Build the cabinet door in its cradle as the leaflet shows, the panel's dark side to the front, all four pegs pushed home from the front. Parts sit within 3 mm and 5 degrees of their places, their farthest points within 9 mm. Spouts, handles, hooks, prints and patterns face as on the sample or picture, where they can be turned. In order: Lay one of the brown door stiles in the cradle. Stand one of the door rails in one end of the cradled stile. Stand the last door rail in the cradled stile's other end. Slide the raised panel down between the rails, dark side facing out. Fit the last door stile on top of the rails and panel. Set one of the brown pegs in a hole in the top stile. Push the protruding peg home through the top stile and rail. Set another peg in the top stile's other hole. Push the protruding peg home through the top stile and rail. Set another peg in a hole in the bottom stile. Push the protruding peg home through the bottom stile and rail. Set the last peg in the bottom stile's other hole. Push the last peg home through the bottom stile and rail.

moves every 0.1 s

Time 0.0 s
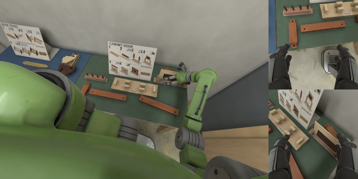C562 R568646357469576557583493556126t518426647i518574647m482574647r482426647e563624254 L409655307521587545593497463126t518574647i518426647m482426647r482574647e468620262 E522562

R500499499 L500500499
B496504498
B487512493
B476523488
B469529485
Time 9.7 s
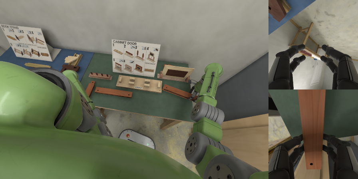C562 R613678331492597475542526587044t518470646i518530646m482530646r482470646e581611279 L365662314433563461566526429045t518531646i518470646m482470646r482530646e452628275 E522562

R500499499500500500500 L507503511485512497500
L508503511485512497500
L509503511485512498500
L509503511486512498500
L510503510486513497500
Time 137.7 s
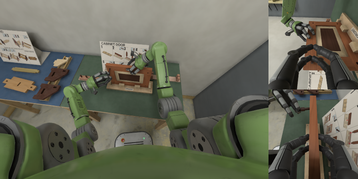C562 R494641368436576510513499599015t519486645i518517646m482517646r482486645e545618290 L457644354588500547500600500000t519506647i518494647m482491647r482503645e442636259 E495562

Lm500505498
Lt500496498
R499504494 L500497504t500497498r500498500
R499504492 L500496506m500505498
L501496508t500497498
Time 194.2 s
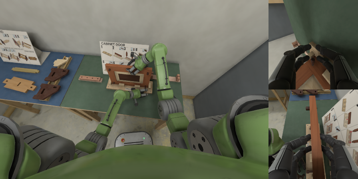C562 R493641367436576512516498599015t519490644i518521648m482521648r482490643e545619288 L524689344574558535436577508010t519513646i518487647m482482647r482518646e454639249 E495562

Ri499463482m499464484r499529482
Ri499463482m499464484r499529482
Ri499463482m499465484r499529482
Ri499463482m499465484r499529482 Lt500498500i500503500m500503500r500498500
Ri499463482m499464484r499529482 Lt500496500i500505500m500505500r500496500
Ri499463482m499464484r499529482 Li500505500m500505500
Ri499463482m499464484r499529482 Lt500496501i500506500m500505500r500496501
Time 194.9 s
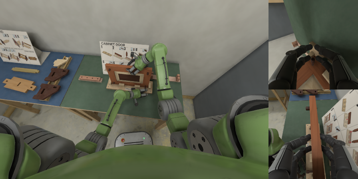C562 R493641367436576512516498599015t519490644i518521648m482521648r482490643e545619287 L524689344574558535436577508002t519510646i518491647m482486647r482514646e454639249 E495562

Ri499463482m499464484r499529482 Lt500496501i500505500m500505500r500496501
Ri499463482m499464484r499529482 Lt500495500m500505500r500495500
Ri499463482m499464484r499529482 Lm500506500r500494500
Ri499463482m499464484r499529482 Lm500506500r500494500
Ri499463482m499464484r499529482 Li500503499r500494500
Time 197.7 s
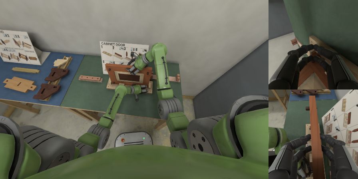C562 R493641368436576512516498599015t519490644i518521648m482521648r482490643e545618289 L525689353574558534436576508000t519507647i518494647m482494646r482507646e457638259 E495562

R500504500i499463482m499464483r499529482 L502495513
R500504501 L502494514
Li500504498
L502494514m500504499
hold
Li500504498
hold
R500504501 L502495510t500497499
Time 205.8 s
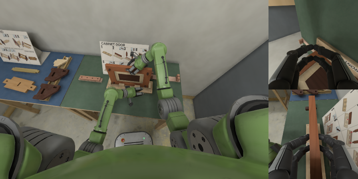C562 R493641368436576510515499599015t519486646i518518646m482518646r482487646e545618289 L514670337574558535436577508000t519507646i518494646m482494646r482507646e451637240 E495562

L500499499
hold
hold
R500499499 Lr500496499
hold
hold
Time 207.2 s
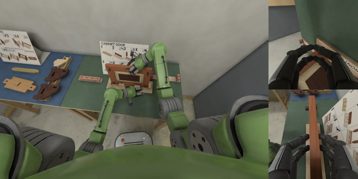C562 R493641368436576510515500599021t519483646i518521647m482521647r482484646e545618289 L515669337574558535436577508000t519507646i518494646m482494646r482507646e451637239 E495562

Rt500488500i500510499m500510499r500487500
Rt500488501i500511500m500511500
Ri500507500m500507500
Ri500502500m500501500r500496500
Rr500498500
Ri500499500
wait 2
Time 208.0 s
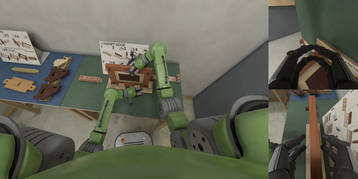C562 R493641368436576510515500599043t519471647i518530646m482530646r482471646e545618289 L515669337574558535436577508000t519507646i518494646m482494646r482507646e451637239 E495562

R502495498t500495500i500504500m500504500r500495500 L495495496t500499499i500502499m500502499r500498498
R505489497t500491500i500508500m500508500r500491500 L490491494t500509501i500492501m500493501r500507500
R508482497 L489491494t500521501i500478501m500480501r500519501
R510476496r500495500 L490493495t500525501i500474501m500476501r500523501
R512470493 L493494496t500517500
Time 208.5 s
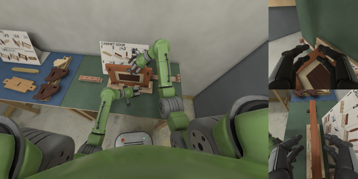C562 R495636367436576510515500599058t519463647i518536646m482537646r482463646e546615289 L511666335574558535436577508023t519521647i518482647m482483647r482518647e451636237 E495562

R515466491 L495496497t500507500i500491500
R515465489 L498497498t500501500
R515468488 Lt500499500
R512474490
R509481492
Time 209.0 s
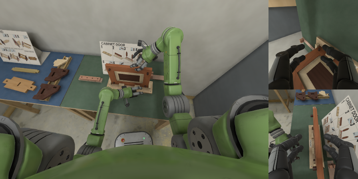C562 R503619362436576511515499599059t519462647i518537646m482538646r482462646e548607288 L509665334574558535436577508048t519532647i518468647m482469647r482531647e451636236 E495562

R506488494 Lt500499500i500501500
R503493496
Lt500499500m500501500
hold
hold
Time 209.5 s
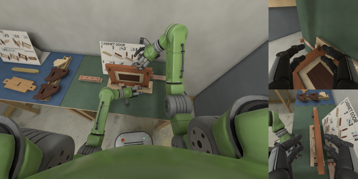C562 R505614361436576510515500599059t519462647i518537646m482538646r482462646e549605287 L509665334574558535436577508046t519531647i518469647m482469647r482531647e451636236 E495562

hold
hold
hold
hold
hold
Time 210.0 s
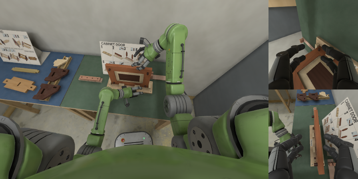C562 R505614361436576510515500599059t519462647i518537646m482538646r482462646e549605288 L509665334574558535436577508046t519531647i518469647m482470647r482531647e451636236 E495562

hold
hold
hold
hold
hold
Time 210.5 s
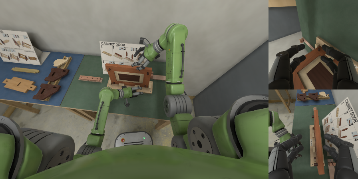C562 R505614361436576510515500599059t519462647i518537646m482538646r482462646e549605288 L509665334574558535436577508046t519531647i518469647m482470647r482531647e451636236 E495562

done
